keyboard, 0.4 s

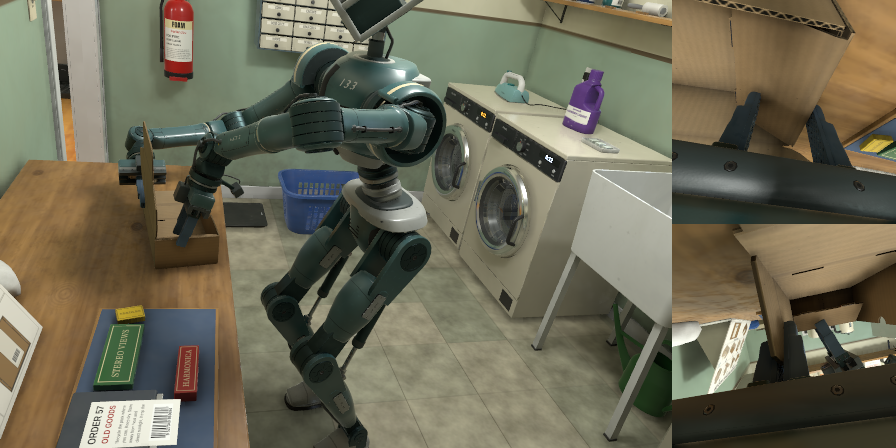R -386 601 1183, 34 43 -84, 93 2 38, 3. L -261 591 1024, -32 93 -17, 36 -4 -93, 46. Base. Camera 1463, 6 45 89, 99 -14 0

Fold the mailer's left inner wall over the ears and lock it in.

R> x3 L> d4 f29 s12 k3 l1 x38
